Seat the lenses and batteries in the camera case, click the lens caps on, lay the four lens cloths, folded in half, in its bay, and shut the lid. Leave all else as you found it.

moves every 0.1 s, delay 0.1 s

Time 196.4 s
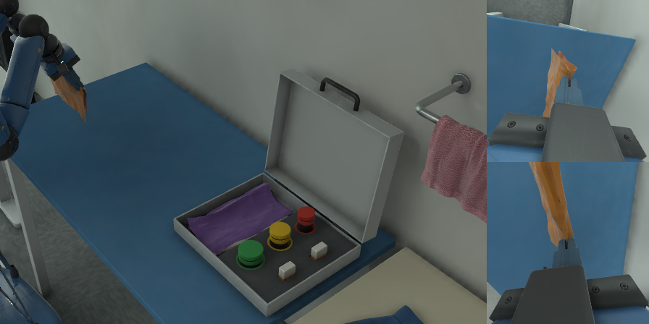C538 R385759672533591526572458556003e350750592 L356759709533591526572458555002e285753654

R500500500
hold
hold
hold
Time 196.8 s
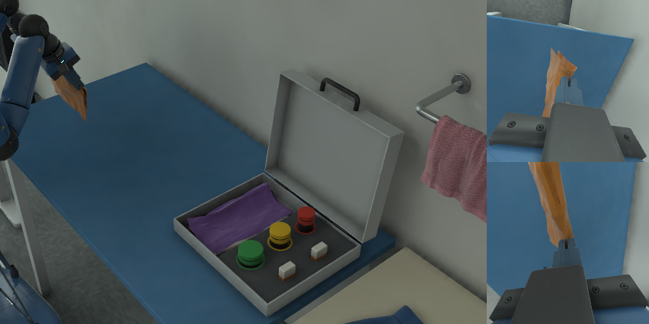C538 R385759672533591526572458556003e350751592 L356759709533591526572458556002e285753654

hold
L499500500
hold
hold
hold
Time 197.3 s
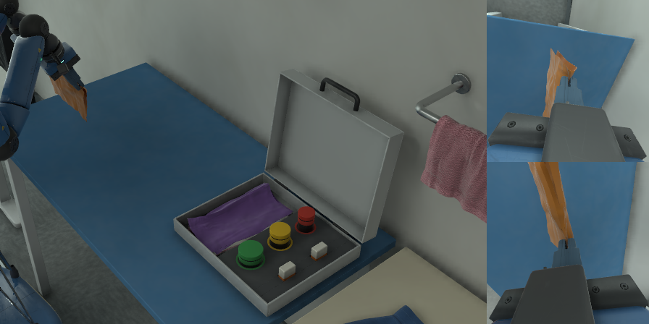C538 R385759672533591526572458556003e350751592 L355759709533591526572458556002e285753654

hold
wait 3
B501499494
B504496484
B507493473
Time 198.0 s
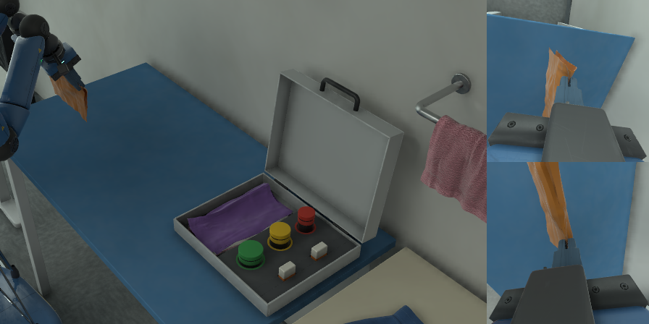C538 R387759670534591525573458554003e351751591 L359759708534591525573458554002e287753654

B509491464
L502500499 B511490456
B512488449
B514486442
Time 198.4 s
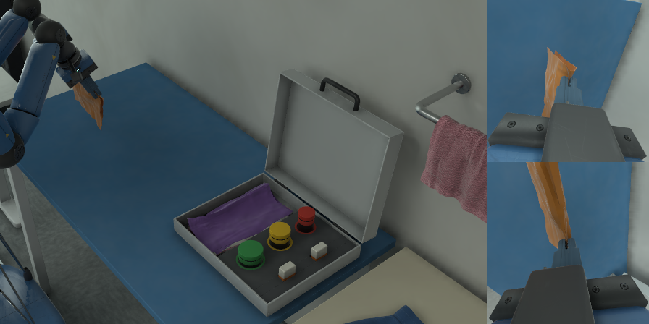C538 R404759656536591521579458544003e357751583 L381759698537591520580458544002e303753654

B515484436
B516483430
B517482426
B518481423
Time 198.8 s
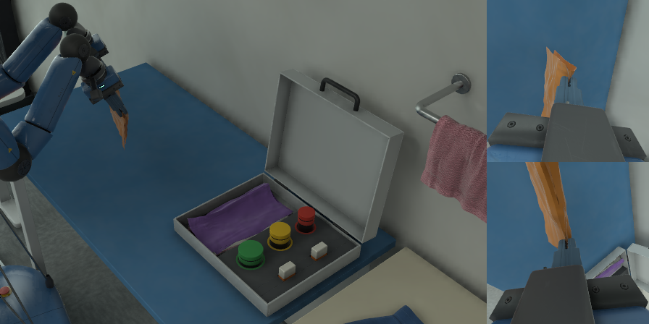C538 R426759629540591512587458526003e365751568 L413759675540591512587458526002e327753649

B518480423
B518480422
B517481422
B517482423
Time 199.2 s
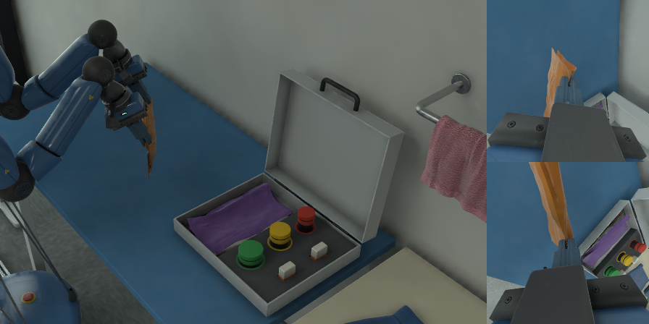C538 R444759594542591502591458504003e370751549 L442759642542591502591458504002e353753637

B517482427
B516483431
B515485437
R499499500500501500500 B513487443
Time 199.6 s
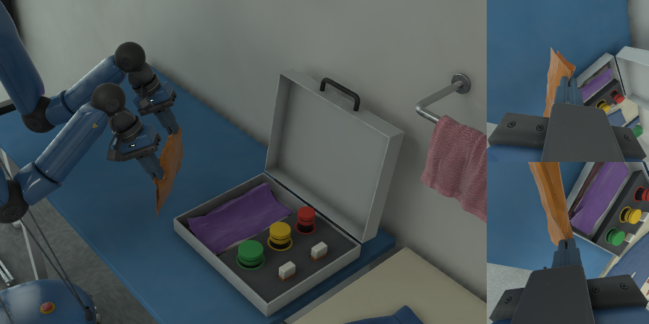C538 R453759560541591494590458485003e370751532 L461759607541591493590458484002e372753622

B512488450
B510490457
B508492466
B506494476
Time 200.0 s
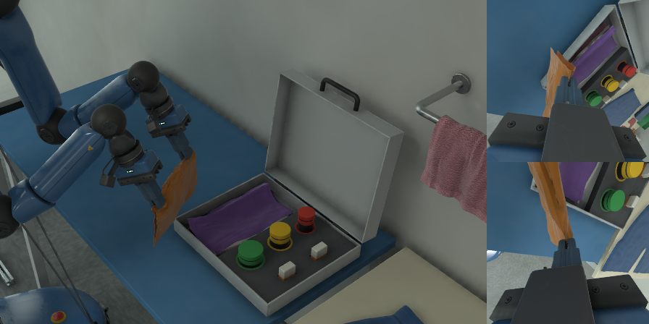C538 R454759538540591488586458472003e368750522 L468759583540591488587458472002e383753610

B504496485
hold
hold
hold
